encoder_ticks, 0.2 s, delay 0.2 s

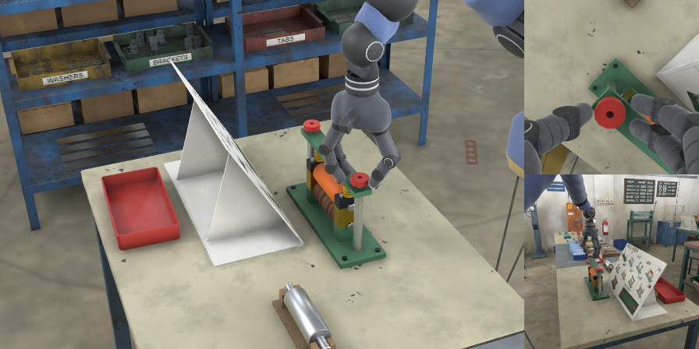R joints 140 22 -125 114 -58 36 -122, 662 -60 193, 0 0 -100, 50 -87 -1, 41, tips 0 -33 176, 15 31 178, -15 32 177. Torso joints 517. Base. Camera 1438 1013 1034, -39 -75 -54, -87 48 -3
3638,2294,623,3350,1383,2455,664,41,0,-33,176,15,31,178,-15,32,177,517,0,0,2048

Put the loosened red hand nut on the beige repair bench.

3603,2311,673,3346,1323,2439,1167,42,0,-33,176,15,31,178,-15,31,178,517,0,0,2048
